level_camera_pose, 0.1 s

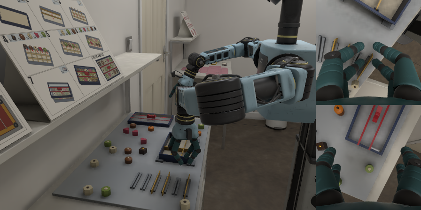R 100 419 1327, -41 91 -9, -20 0 98, 112, tips 19 -66 131, 19 66 131, -19 66 131, -19 -66 131. L 91 470 832, 0 100 0, 97 0 22, 14, tips 19 15 131, 19 -15 131, -19 -15 131, -19 15 131. Base. Camera 1364, 0 32 95, 100 -1 0
R525605582459591491480500598112t500500500i500500500m500500500r500500500 L523617458500600500597500522014t500500500i500500500m500500500r500500500 B500500500

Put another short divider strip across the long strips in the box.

L524618451500600500600500503014r500501500
